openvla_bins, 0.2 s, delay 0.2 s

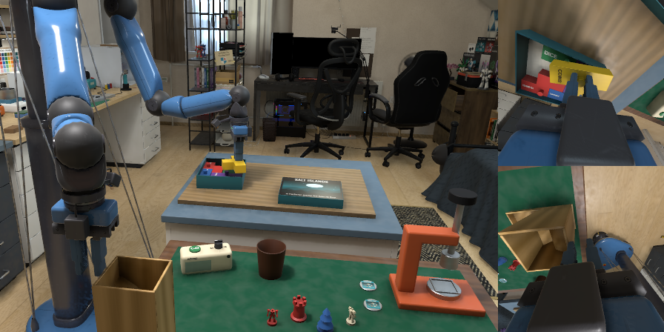R -280 176 732, -5 94 35, -100 -6 2, 22. L -39 -35 1531, -2 95 32, 18 32 -93, 16. Base. Camera 592, 2 -94 -33

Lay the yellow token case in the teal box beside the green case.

128 128 128 128 128 128 64 122 121 146 131 76 110 1 128 128 128
